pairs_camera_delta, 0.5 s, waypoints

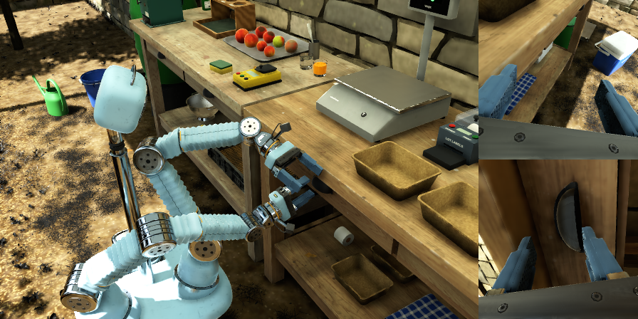R 216 89 1451, 82 -53 19, 32 72 62, 56. L 194 53 1296, 71 61 -35, -67 43 -61, 94. Camera 906, -6 -84 -53

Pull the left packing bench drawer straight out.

R: position x=+32 y=-16 z=+3 rotation rx=+0.5 ry=+0.1 rz=-0.1 | L: position x=-1 y=-1 z=+0
